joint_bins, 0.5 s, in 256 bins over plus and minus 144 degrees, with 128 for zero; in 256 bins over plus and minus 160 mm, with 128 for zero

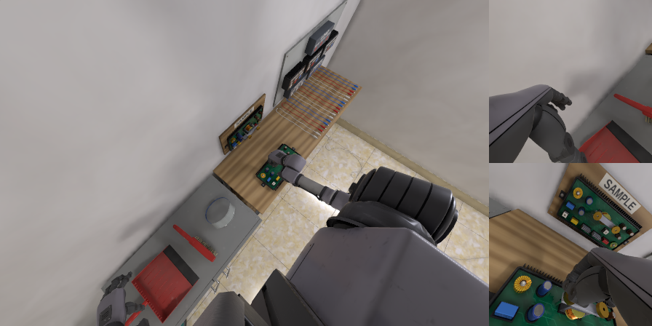R joints -26 20 91 7 -29 20, 307 -411 896, 0 1 -100, 98 -18 0, 0, tips 23 52 119, 21 57 127, 5 56 125, -12 43 56, -28 40 51. L joints -35 46 131 16 -51 25, 347 375 1116, 6 7 -100, -98 17 -5, 96, tips 15 12 123, 26 -105 124, 5 -106 125, -16 -106 122, -40 -102 103. Torso joints 718. Base. Camera 198 -41 1806, 24 -27 -93, -75 -66 0

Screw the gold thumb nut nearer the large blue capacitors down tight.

129 125 126 114 126 146 0 128 128 128 128 128 128 128 127 128 128 128 128 128 128 128 128 128 128 128 128 128 255 128 128 128 128 128 128 128 128 128 128 128 128 128 128 128 128 128 128 128
